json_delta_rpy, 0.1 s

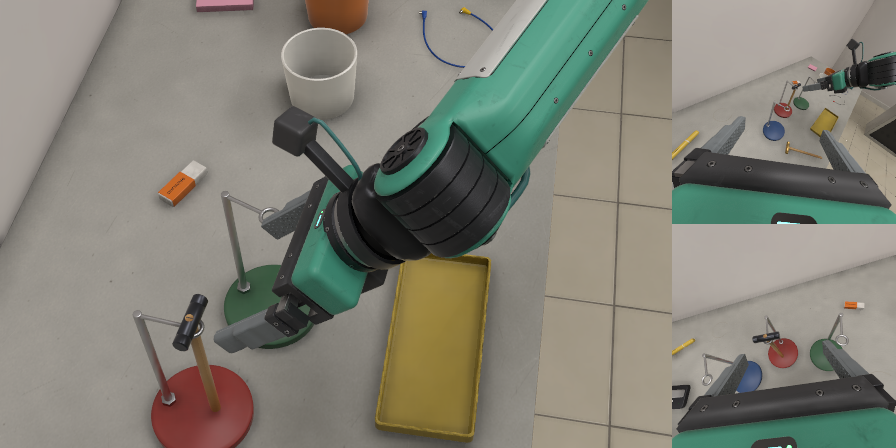R 610 -335 212, 70 -11 -71, -21 -98 -6, 110. L 588 -3 313, 33 -81 -48, -90 -43 10, 110. Camera 492 119 888, 7 -60 -80, -100 -6 -4

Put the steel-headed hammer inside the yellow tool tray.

{"right": {"position": {"x": 3.6, "y": 6.1, "z": -1.3}, "rotation": {"roll": -0.9, "pitch": -0.1, "yaw": 0.0}}}
